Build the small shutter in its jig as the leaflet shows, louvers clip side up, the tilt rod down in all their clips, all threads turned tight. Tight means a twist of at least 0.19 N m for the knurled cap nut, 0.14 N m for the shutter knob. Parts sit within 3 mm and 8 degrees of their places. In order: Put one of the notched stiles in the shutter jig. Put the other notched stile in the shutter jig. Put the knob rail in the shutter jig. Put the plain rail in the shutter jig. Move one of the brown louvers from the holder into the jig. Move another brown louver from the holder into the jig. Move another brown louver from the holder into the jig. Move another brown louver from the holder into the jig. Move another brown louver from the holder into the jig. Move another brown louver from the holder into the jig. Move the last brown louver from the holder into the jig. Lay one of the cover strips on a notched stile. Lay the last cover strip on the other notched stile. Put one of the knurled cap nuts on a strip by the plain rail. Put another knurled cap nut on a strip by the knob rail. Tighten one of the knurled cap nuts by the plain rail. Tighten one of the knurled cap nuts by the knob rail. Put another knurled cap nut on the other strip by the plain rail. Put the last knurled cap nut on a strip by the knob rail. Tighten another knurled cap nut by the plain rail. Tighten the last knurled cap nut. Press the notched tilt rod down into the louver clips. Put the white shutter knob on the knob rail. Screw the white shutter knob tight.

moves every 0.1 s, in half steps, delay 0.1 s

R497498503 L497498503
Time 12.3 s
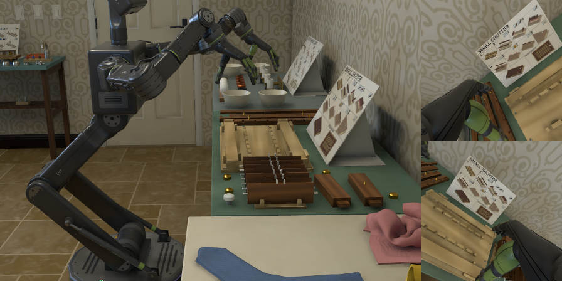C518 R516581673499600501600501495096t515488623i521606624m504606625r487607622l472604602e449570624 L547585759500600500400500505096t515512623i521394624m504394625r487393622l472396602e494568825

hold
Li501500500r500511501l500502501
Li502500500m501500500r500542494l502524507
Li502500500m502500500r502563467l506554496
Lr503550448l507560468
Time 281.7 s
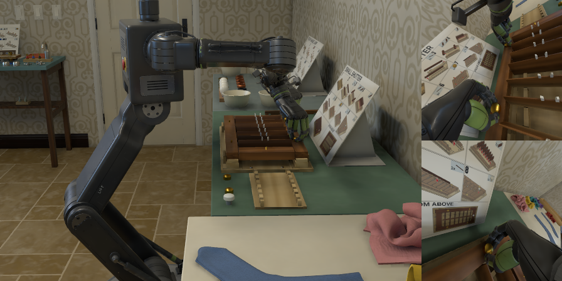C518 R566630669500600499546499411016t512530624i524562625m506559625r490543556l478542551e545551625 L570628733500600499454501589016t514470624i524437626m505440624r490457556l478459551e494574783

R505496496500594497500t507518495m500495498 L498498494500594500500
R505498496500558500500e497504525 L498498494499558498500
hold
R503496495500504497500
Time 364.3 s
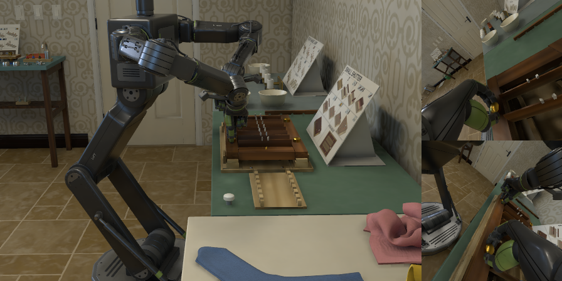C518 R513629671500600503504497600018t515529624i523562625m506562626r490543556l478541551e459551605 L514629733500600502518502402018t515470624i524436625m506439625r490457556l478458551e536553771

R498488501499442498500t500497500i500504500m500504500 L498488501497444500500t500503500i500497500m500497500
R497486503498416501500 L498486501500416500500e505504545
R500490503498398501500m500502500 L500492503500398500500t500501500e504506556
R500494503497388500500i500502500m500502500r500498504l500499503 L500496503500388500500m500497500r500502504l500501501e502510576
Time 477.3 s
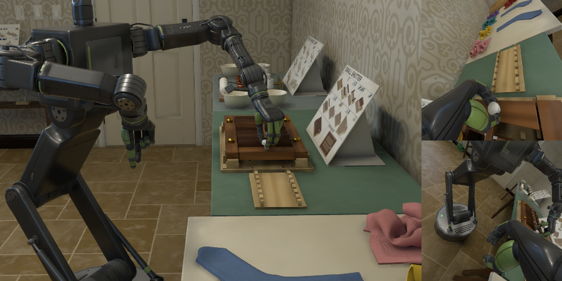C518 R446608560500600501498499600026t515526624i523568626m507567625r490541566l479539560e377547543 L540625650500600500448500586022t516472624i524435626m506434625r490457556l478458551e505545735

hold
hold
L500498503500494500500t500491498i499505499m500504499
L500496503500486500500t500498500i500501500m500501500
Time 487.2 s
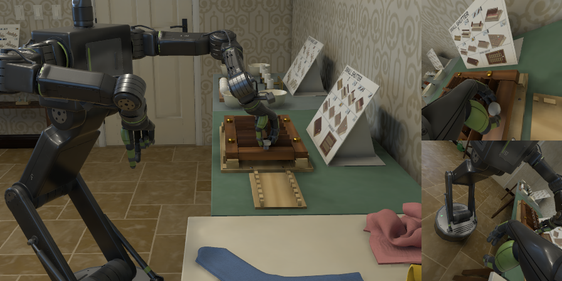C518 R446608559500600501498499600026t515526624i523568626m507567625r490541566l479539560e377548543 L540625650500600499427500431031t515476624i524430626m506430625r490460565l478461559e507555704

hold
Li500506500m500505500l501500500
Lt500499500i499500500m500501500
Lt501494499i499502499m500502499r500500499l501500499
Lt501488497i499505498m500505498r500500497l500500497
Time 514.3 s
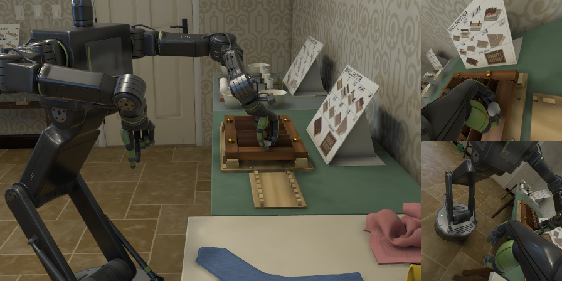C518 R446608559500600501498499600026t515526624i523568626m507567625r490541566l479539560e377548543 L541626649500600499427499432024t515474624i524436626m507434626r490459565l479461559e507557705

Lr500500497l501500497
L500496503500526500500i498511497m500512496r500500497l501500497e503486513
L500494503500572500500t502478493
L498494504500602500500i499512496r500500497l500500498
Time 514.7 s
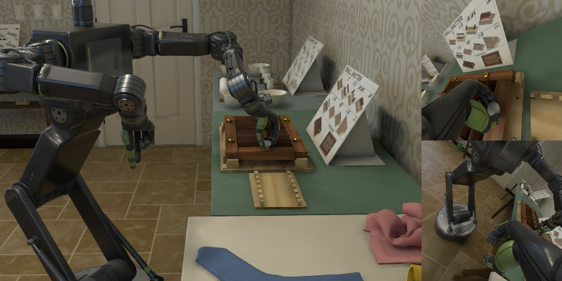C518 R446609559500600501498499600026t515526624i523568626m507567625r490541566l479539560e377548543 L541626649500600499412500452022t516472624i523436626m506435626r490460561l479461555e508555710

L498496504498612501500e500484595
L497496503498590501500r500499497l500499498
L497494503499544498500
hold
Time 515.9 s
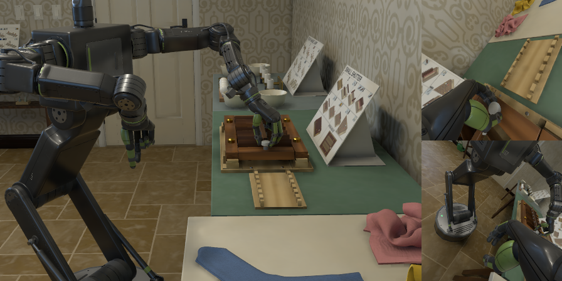C518 R446608560500600500498500600026t515526624i523568626m507567625r490541566l479539560e377548543 L540626650499600501421499561021t521472624i524436625m506437625r490458556l478458551e505551735

L498496501498564501500t492478492m500509496e496478511
L498496501499552498500
L497494500499528498500t489479492i498513496
Lt486479492m500507497
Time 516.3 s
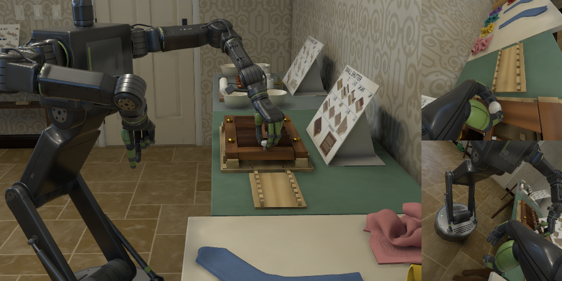C518 R446608560500600501498499600026t515526624i523568626m507567625r490541566l479539560e377548543 L540626650500600501447499585019t525471624i524435625m506438625r490458556l478458551e505548737

hold
Lt484479492
Lt495488497i499508498m501504498
L498494501500496500500t498498500i500501500m500501500
L497492503500482500500t500502500i500498500m500498500
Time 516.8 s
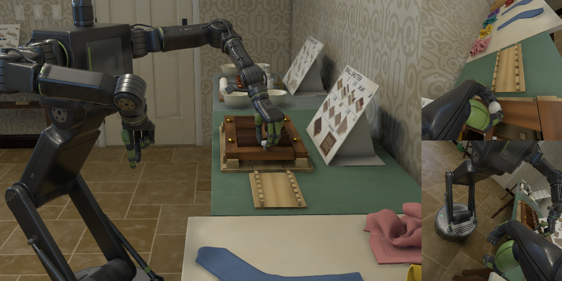C518 R446608560500600500498500600026t515526624i523568626m507567625r490541566l479539560e377548543 L540626649500600501446499584020t525471624i524435626m505438625r490458556l478458551e505548737

L496490501500458500500t499503500i500496500m500496500e502516496
L497488500500438500500t500504500i500496500m500496500e503532495
L498492501500432500500m500497500
L501494502500436500500t497501500m500496500r500502502l500501501
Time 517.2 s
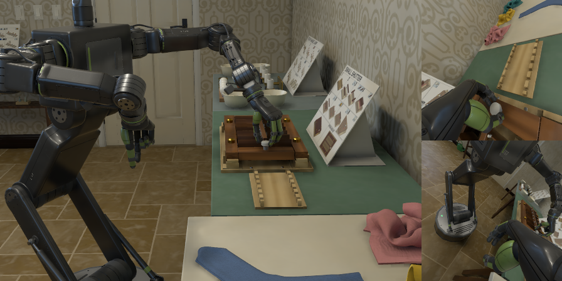C518 R446608560500600500498500600026t515526624i523568626m507567625r490541566l479539560e377548543 L540624649499600500417499555029t525476624i524430626m505433625r490458556l478458551e505553735

L498506501500436500500t494500500m501497500r500502506l501502505
L498512501500438500500t493500500l500501504
L498508501502458499500t494501500l501502504
L498502501502484499500r500500502l501502503
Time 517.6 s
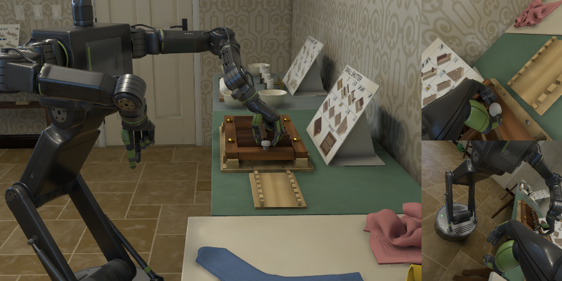C518 R446608559500600501498499600026t515526624i523568626m507567625r490541566l479539560e377548543 L540626649499600500401499517031t518476624i524430626m506430625r490460562l478460555e507555728

Lt498500500r500500502l501501503
Lr500500502
Lr500500502
hold
Lt499495500i500507500m500505500r500500502l500500501
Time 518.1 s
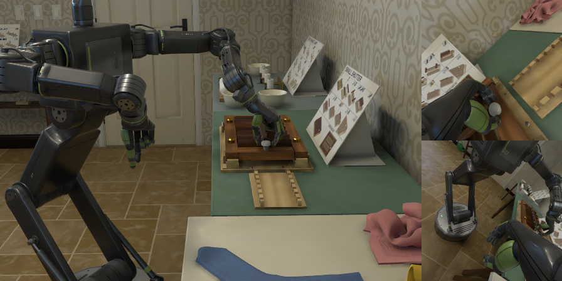C518 R446608560500600501498499600026t515526624i523568626m507567625r490541566l479539560e377548543 L540626649500600500401500516032t516477624i524430626m506430625r490460565l479461558e507555727

hold
Lt499500500i500507499m500505500
Lt500499500i500503499m500501500
Lt501491498i499505499m500503499r500500499
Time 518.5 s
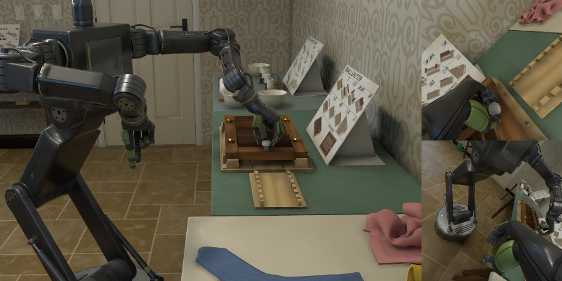C518 R446608559500600501498499600026t515526624i523568626m507567625r490541566l479539560e377548543 L540626649500600500401500516026t515476625i524436626m506435626r490460566l479461559e507555727

Lt502481495i498508498m500506497r500500497l500499498
Lt502475492i498512496m500510496l501500497
Lr500500497l501499497
L498498501500516500500i498513496r500500497l501499498e499492511
L497498500500560500500m499510496r500500497l500500498
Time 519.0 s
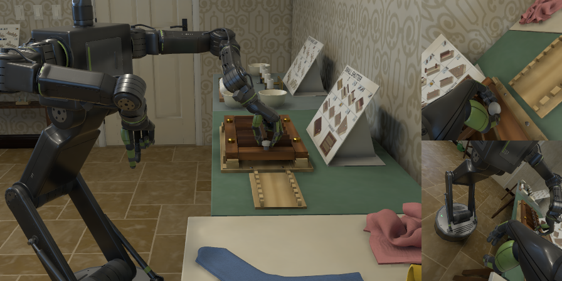C518 R446608560500600501498499600026t515526624i523568626m507567625r490541566l479539560e377548543 L540626649500600500401500516022t515473624i524436626m506436625r490460563l479461557e507555727

Re503502500 L497498500498590501500r500500497l500500498e490484552
L496498501498586501500
Re503500500 L496498501498570501500t494478493i498514495m501507497r500499497l500499498e493484521
L494498499500564500500t490478493i498515495m501505498l500499498
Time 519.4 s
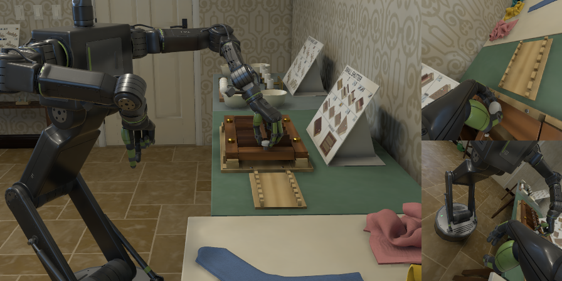C518 R446608560500600500498500600026t515526624i523568626m507567625r490541566l479539560e377548543 L540626650499600501423499563019t524471624i524435626m505439624r490460560l479460554e505552736

L494498499499550498500t486479493i498516495r500499498l500499498
L495498497497526500500t482481493r500499498
L494498499
Lt481480492r499499499l500499499
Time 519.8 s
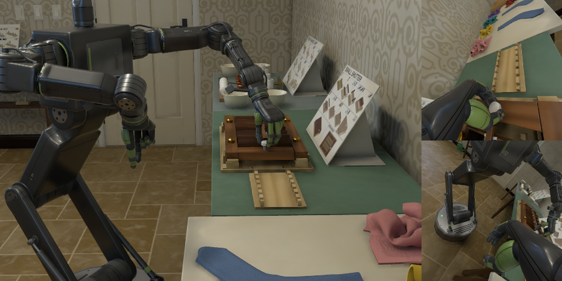C518 R446608560500600500498500600026t515526624i523568626m507567625r490541566l479539560e377548543 L540626649500600500448500585017t527470624i523436626m505440624r490458557l478459552e505551738

hold
Lt494490497i499507498m501503499r500499500
Lt501500500i500499500m500501500r501500500l500501501
Lt500502500i500498500m500498500
L496498501t499504500i500496500m500496500
Lt495505500i500494499m500493500r500501502l500500501
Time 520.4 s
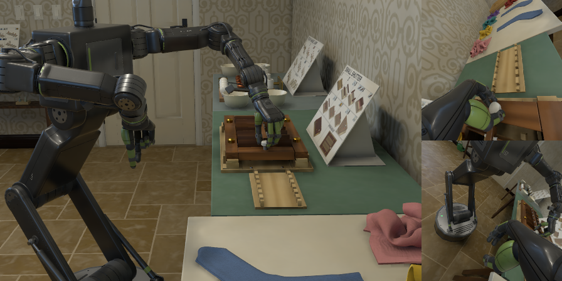C518 R446608560500600500498500600026t515526624i523568626m507567625r490541566l479539560e377548543 L540626649500600500448500585021t528472624i524434626m505438624r491458556l478459552e505551738

Lt491505501i500496500m501493501r499501504l501502503
Lt491502501i500498500l501502505
Lt493500501m501498501r500501506l500500504
L498492501t496499500i500501500r500501505l500500502
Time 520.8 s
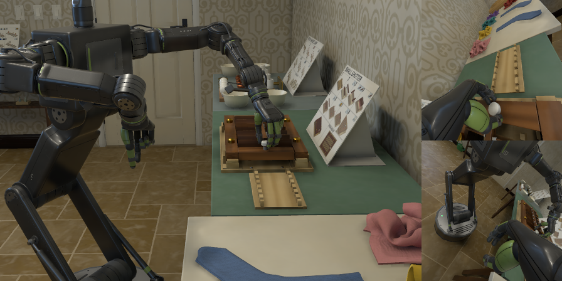C518 R446608559500600500498499600026t515526624i523568626m507567625r490541566l479539560e377548543 L540626649500600500448500586032t519477625i524429626m506430625r490459560l479461556e505551738

L498480501r500501504l500500502
L498460501t498500500l501501503
L498440501r500500502l501500502e497472505
L497424505
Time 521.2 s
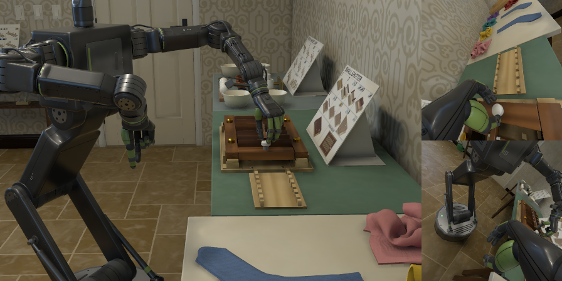C518 R446608560500600501498499600026t515526624i523568626m507567625r490541566l479539560e377548543 L540618649500600500448500586031t515476625i524430626m506430625r490460566l479461559e504548739

L490414510
L475418520
L458430534
L445448547
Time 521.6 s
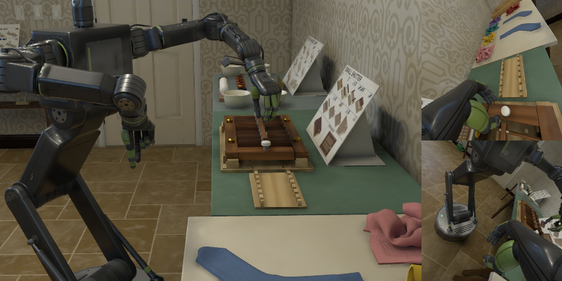C518 R446608559500600501498499600026t515526624i523568626m507567625r490541566l479539560e377548543 L535601653500600500448500586031t515476625i524430626m506430625r490460566l479461559e500542747

L434472555e469494561
L434488555e466498560
L440496550e469508551
L453500538
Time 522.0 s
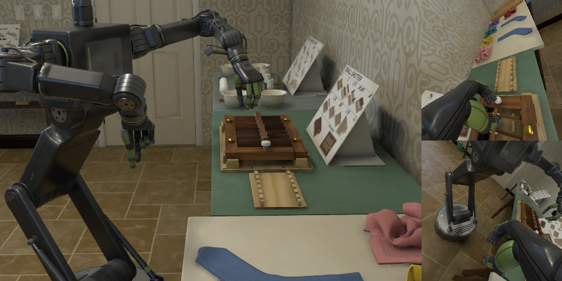C518 R446608560500600501498499600026t515526624i523568626m507567625r490541566l479539560e377548543 L523597663500600499448501586031t515476625i524430626m506430625r490460566l479461559e495541757

L469498525
L481498515
hold
hold
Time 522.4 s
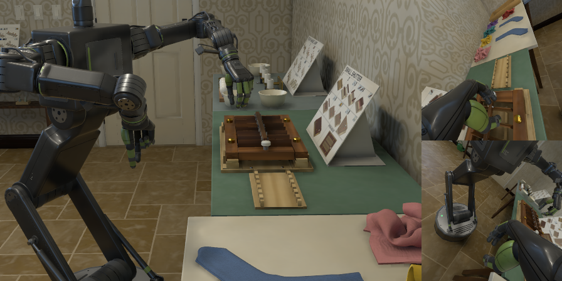C518 R446608560500600500498499600026t515526624i523568626m507567625r490541566l479539560e377548543 L517597668500600500448500586031t515476625i524430626m506430625r490460566l479461559e490544764

hold
hold
hold
hold
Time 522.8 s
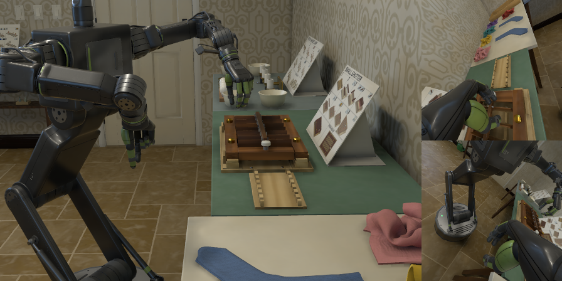C518 R446608560500600500498500600026t515526624i523568626m507567625r490541566l479539560e377548543 L517597668500600500448500586031t515476625i524430626m506430625r490460566l479461559e490544764

hold
hold
hold
hold
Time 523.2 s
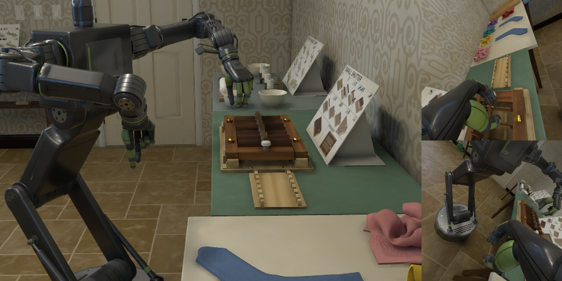C518 R446608560500600500498500600026t515526624i523568626m507567625r490541566l479539560e377548543 L517597668500600500448500586031t515476625i524430626m506430625r490460566l479461559e490544764

done
